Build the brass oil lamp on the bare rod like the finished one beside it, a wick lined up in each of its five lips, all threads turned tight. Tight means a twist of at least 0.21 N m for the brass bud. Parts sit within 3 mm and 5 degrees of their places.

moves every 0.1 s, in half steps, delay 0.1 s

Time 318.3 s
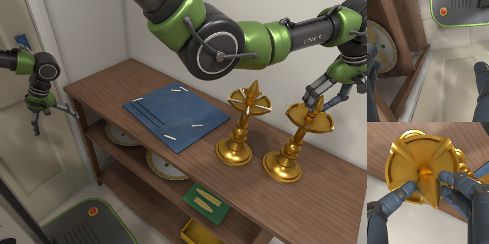C542 R599591377481598502403482487029t500476645i512522646m488521647e510537344 L389655412514598509418517445126t500575645i512426647m488426647e333552376

R496498498504524500500i500496500m500501500
R497498496508550502500t500502500i500499500m500498499
R497498496515584506500t500507499i500497499m500494499
R497498494518614508500t500508498i500496498m500493498
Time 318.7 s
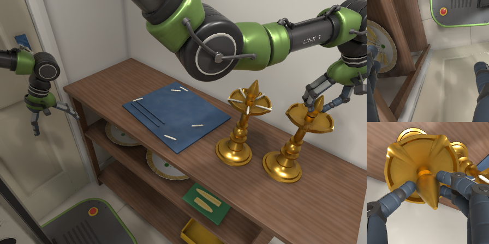C542 R598591377482598508402481503028t500475645i512520646m488521647e510538344 L389655412514598509418517445126t500575645i512426647m488426647e333552376

R495498493521632507500
R494498494523640508500t500507498i500495499m500493498
R492498493523642508500t500507498
R491498495523642508500m500492498
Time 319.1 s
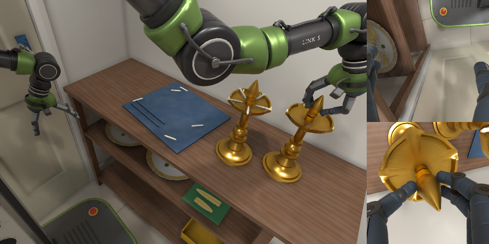C542 R598591376492595531430473566026t500477645i512520646m488521647e509539343 L389655412514599509418517445126t500575645i512426647m488426647e333552376

R490500497522642510500i500494498
R491500500524640511500m500491497
R490500501525640509500i500493498
R492498502525640509500t500507499m500490497
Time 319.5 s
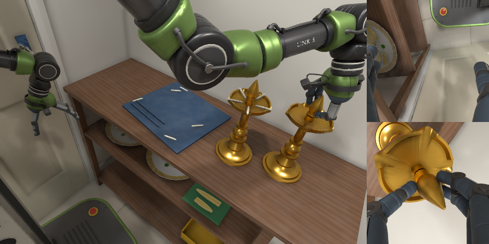C542 R598591376517590540500460591026t500477645i512520647m488521647e507541342 L389655412514598510418517445126t500575645i512426647m488426647e333552376

R492496502523642508500t500508498
R494496503525642509500i500493497
R494496503525642509500
R495496504525642509500t500509498
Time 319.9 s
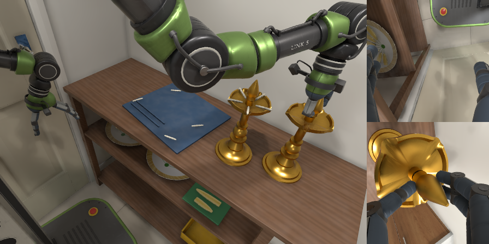C542 R597591377542587527566451556026t500476645i512519647m488520647e505543342 L389655412514598509418517445126t500575645i512426647m488426647e333552376

R495498504525642509500
R498498504525642509500
R498498504525642509500t500510497
R498498504525642509500m500491497
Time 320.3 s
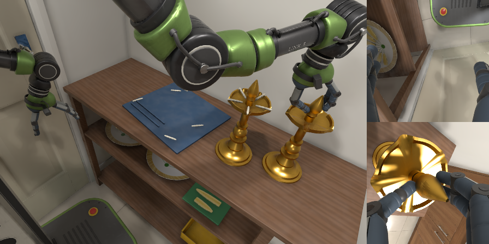C542 R598591377549587500586452483026t500476645i512519646m488520647e505542343 L389655412514598509418517445126t500575645i512426647m488426647e333552376

R501498503525642509500t500511497
R501496503525640509500
R501496503526640507500
R502496501526642507500
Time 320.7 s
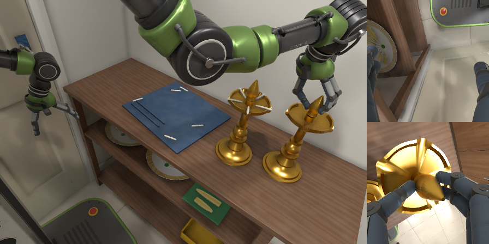C542 R598591377534591476546462420026t500476645i512519646m488519646e506541344 L389655412514598509418517445126t500575645i512426647m488426647e333552376

R502496501526642507500
R503494499526642507500
R503494499526640507500
R503494499524638506500
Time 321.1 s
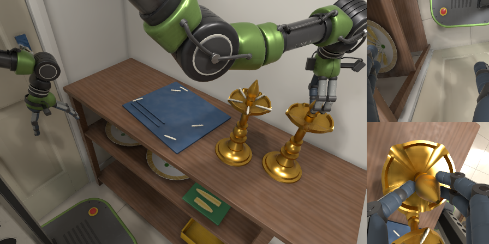C542 R598591377507596472472474407026t500475646i512518645m488518646e509539345 L389655412514598509418517445126t500575645i512426647m488426647e333552376

R501494498522618505500
R501496498516594504500
R498496499511556501500
R497496501504528500500
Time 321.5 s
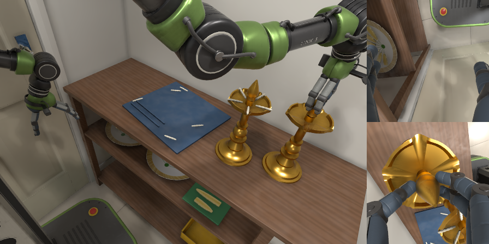C542 R598591377488598485421481441025t500476645i512518645m488519647e510538345 L389655412514598510418517445126t500575645i512426647m488426647e333552376

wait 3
Rt500508497i500496499m500493498
Rt500503499i500499500m500498499
R497498501500498500500t500499500i500501500m500501500
R497498501500492500500t500498500i500502500m500502500
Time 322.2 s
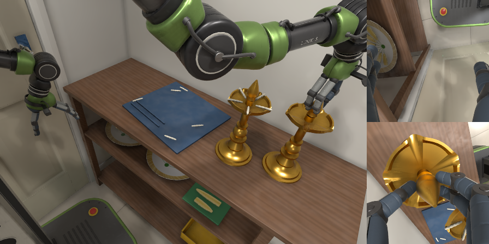C542 R599591377487598487417482447026t500476645i512519646m488520647e510538345 L389655412514598510418517445126t500575645i512426647m488426647e333552376

R495498502496472498500t500496500i500503500m500503500
R495498502492450498500t500496500i500503500m500504500
R492498502485416494500i500503500m500503500
R492498502481388494500t500499500i500503500m500504500
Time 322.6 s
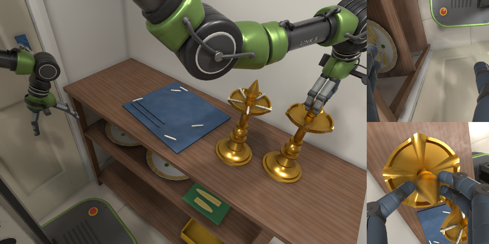C542 R598591377490598483425482437033t500473645i512522646m488523647e510538345 L389655412514598510418517445126t500575645i512426647m488426647e333552376

R492498502479368493500i500503500
R493500501477360492500
R491500500477358492500i500502501
R491500500478358490500
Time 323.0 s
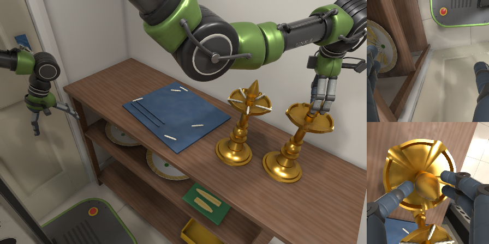C542 R598591377510595471481474405037t500472645i512525646m488527647e508539345 L389655412514598509418517445126t500575645i512426647m488426647e333552376

R492498498477358492500
R492500498477360492500
R493500496477360492500
R496498495477360492500
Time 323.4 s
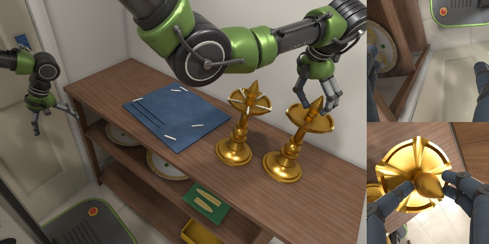C542 R597591377537590479553460425038t500472645i512527647m488527647e506541344 L389655412514598509418517445126t500575645i512426647m488426647e333552376

R497498494477358492500
R497500494476358494500
R497500494476358494500
R498498495474360493500
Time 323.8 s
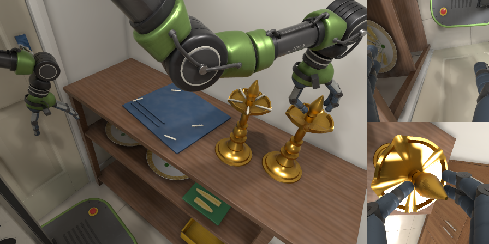C542 R598591376550587504587451491038t500472645i512527647m488527647e505543343 L389655412514598509418517445126t500575645i512426647m488426647e333552376

R498498495475360491500
R500498496475358491500
R500498496477358492500
R502496496475358491500
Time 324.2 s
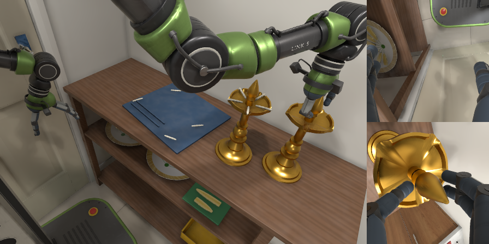C542 R598591376540587529561451562038t500471645i512527647m488527647e505543342 L389655412514598509418517445126t500575645i512426647m488426647e333552376

R501498498475358491500
R503498499475358491500
R503496499475360491500
R502496501475360491500
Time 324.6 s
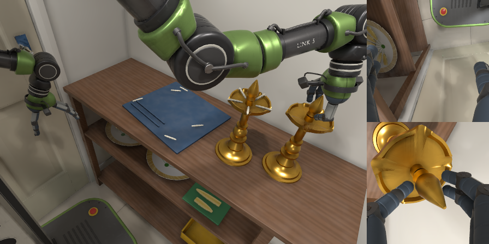C542 R598591376514590541491460591038t500472645i512527647m488527647e507541342 L389655412514598510418517445126t500575645i512426647m488426647e333552376

R502496501475360491500
R501496503476358489500
R501496503476358489500
R500498504476362489500
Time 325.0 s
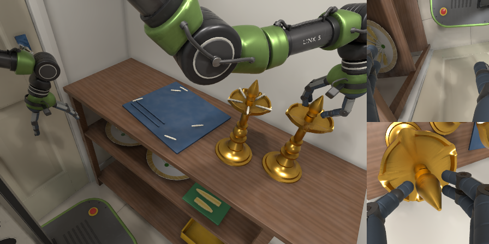C542 R598591376489595529424473560038t500472645i512527647m488527647e510539343 L389655412514598510418517445126t500575645i512426647m488426647e333552376

R500498504480382491500
R500498504486408492500
R499498502491444495500
hold
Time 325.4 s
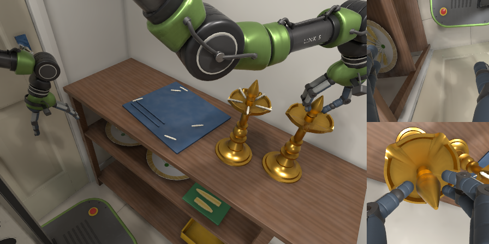C542 R599591377481598506402481498038t500471645i512527647m488527647e510537344 L389655412514598509418517445126t500575645i512426647m488426647e333552376

hold
R496496498500498500500
hold
hold
hold
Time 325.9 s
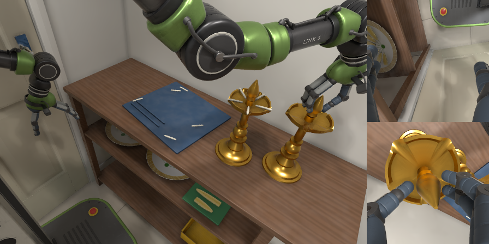C542 R599591377482598501403482486038t500472645i512527647m488527647e510537344 L389655412514598509418517445126t500575645i512426647m488426647e333552376

Rt500505500i500494500m500494500
hold
R498498499500502500500i500494500m500494500
Rt500505500i500494500m500494500
Rt500499500i500494500m500494500
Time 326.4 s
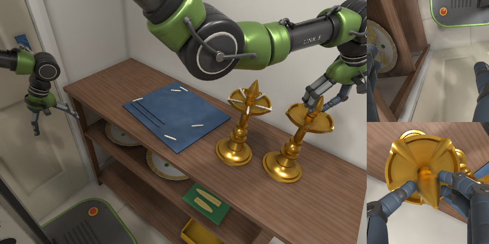C542 R599591377482598502403482487029t500476645i512521647m488522647e510537344 L389655412514598509418517445126t500575645i512426647m488426647e333552376

R496498498501506498500t500501500i500498499m500498499
R496498498504526500500t500505498i500496498m500496498
R497498496508550502500t500510497i500494497m500493497
R497498496515584506500t500512496i500493497m500491497
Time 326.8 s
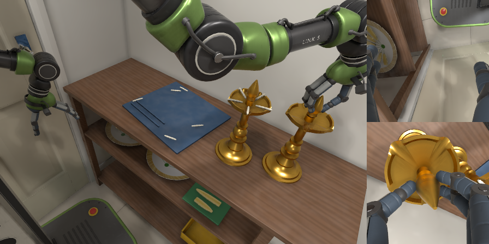C542 R598591377482598504402482494026t500476645i512519647m488520647e510538344 L389655412514598509418517445126t500575645i512426647m488426647e333552376

R497498494518612508500i500493498
R495498493523632508500
R494498494523640508500
R491498495523642508500
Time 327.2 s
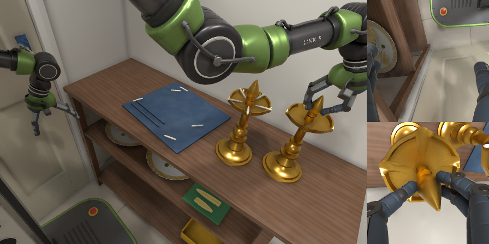C542 R598591376487596525417475551025t500478644i512519646m488521647e509539343 L389655412514599510418517445126t500575645i512426647m488426647e333552376

R490498497523642508500
R490498497525642509500
R491498500525642509500
R492498502524640511500t500509498i500491497m500489496
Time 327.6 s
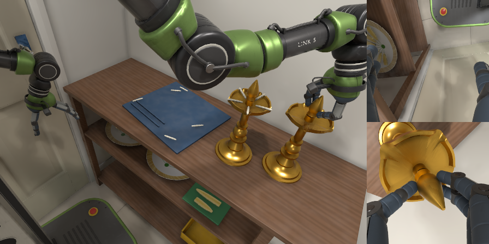C542 R598591376511591540481463591026t500478644i512520647m488522647e507541342 L389655412514598510418517445126t500575645i512426647m488426647e333552376

R492498502524640511500
R494496503525642509500
R494496503525642509500
R494496503525642509500
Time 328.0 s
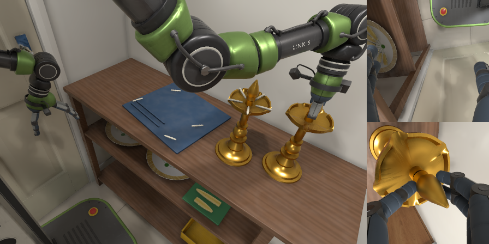C542 R597592376537587532553452570025t500477645i512520647m488521647e505542342 L389655412514599509418517445126t500575645i512426647m488426647e333552376

R495496504525642509500
R495496504526642507500
R498496504526642507500
R498496504526642507500
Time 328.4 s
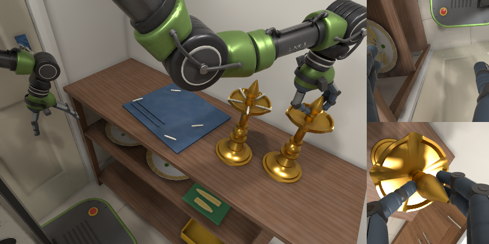C542 R597591377549587507587450503026t500477645i512520647m488520647e505543343 L389655412514598509418517445126t500575645i512426647m488426647e333552376

R500496504525642509500
R501496503525642509500m500492498
R501496503525640509500
R501496503526640507500
